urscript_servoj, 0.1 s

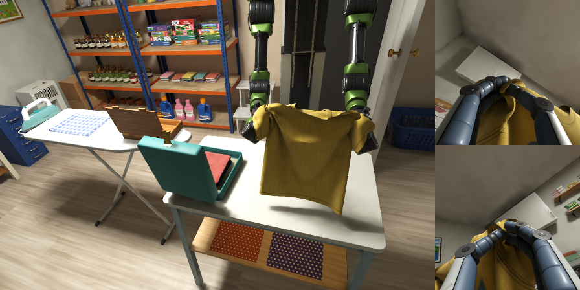R joints 1 21 68 142 -72 -41, 733 -169 410, 71 0 71, 33 -89 -32, 0, tips 0 -10 144, 12 3 145, -12 3 145. L joints -3 32 50 143 -80 -41, 775 108 407, 71 -10 70, -46 -82 35, 0, tips 0 4 144, 12 -8 146, -12 -7 146. Torso joints 665. Base. Camera 1514 -123 846, -78 -23 -58, -20 97 -12
servoj([0.0238, 0.3738, 1.1901, 2.4806, -1.2542, -0.7149]) # right
rq_move(255) # right
set_thumb([0.000, -0.010, 0.144]) # right
set_index([0.012, 0.003, 0.145]) # right
set_middle([-0.012, 0.003, 0.145]) # right
servoj([-0.0575, 0.5607, 0.8812, 2.5021, -1.3911, -0.7187]) # left
rq_move(255) # left
set_thumb([0.000, 0.004, 0.144]) # left
set_index([0.012, -0.008, 0.146]) # left
set_middle([-0.012, -0.007, 0.146]) # left
set_torso([0.665])
set_base([0.000, 0.000, 0.0000])

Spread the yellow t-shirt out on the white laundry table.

servoj([0.0239, 0.3731, 1.1909, 2.4810, -1.2534, -0.7150]) # right
set_thumb([0.000, 0.018, 0.127]) # right
set_index([0.012, -0.017, 0.133]) # right
set_middle([-0.012, -0.018, 0.133]) # right
servoj([-0.0568, 0.5599, 0.8852, 2.5009, -1.3885, -0.7164]) # left
set_thumb([0.000, -0.024, 0.125]) # left
set_index([0.012, 0.014, 0.134]) # left
set_middle([-0.012, 0.014, 0.134]) # left
